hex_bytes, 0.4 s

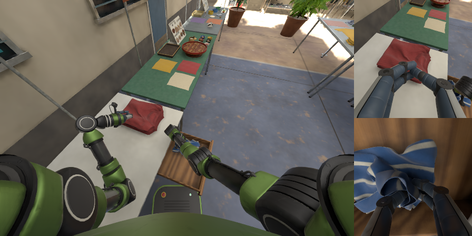R 32 963 404, 4 99 10, -94 0 35, 0, tips 0 -4 145, 12 6 147, -12 6 147. L -301 573 430, 8 64 76, 99 0 -10, 0, tips 0 2 140, 12 -1 145, -12 -1 145. Base. Head 0 55. Camera 1668, 0 82 57, 100 0 0

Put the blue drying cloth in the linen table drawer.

7FF7BC802800800800C9D80056A924800A358CC800A2A8CA800800800800800800FF58008248088007E08048007E1804800800800800800
